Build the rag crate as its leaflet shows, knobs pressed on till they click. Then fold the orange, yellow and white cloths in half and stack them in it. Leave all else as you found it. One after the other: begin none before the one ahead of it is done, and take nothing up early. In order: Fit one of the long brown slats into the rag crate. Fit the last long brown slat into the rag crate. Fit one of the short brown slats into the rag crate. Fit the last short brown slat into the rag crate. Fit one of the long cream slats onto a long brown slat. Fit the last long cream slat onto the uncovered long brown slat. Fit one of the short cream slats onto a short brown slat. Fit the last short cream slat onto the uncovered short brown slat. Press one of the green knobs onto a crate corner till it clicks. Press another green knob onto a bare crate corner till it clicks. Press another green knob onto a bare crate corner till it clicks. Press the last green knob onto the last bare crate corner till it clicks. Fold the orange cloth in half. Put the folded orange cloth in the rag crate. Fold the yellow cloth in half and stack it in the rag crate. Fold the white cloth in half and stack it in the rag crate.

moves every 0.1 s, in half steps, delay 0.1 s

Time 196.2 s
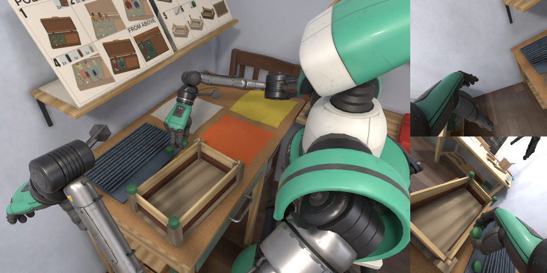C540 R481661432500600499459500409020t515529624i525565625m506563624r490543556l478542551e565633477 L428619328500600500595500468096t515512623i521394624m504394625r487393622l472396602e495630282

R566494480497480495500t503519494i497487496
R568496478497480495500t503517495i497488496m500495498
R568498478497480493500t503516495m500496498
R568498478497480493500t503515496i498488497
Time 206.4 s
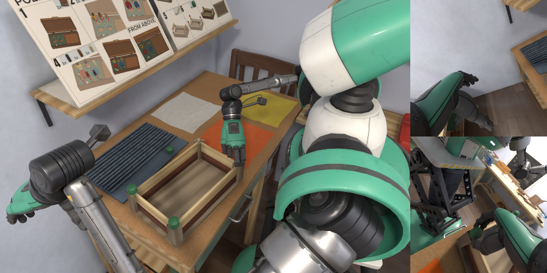C540 R525668418506600493503493400024t515527624i525567626m506564625r490543556l478542551e592625485 L428619328500600500595500468096t515512623i521394624m504394625r487393622l472396602e495630282

Rt500498500i500502500m500503500
Rt500497500i500503500m500503500
Rt500497500i500504500m500504500
Ri499502499r500499502l500499501
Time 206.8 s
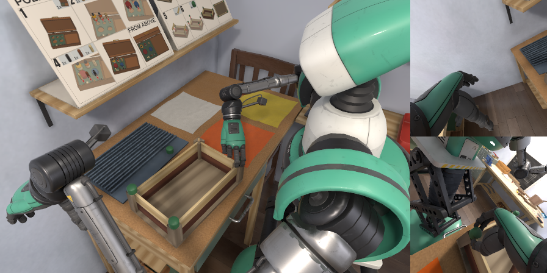C540 R526668418506600493503493400030t515524624i525570626m506568625r490543556l478542551e592625485 L428619328500600500595500468096t515512623i521394624m504394625r487393622l472396602e495630282

Rr500498506l501498505
Rm500501500r500498504l500498504
Rr500498507l501499506
hold
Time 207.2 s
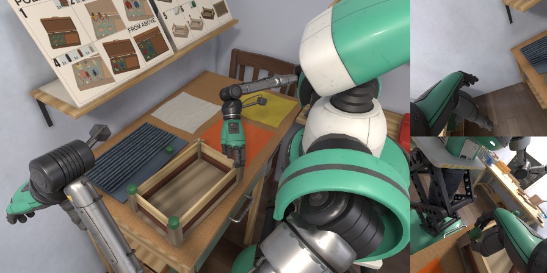C540 R526668418506600493503493400032t515523624i524571625m506570625r490541561l478539556e592625485 L428619328500600500595500468096t515512623i521394624m504394625r487393622l472396602e495630282

R502498500502500502500r500499505l501500504
R504494501507500507500r500500502
R504492501509500508500
hold
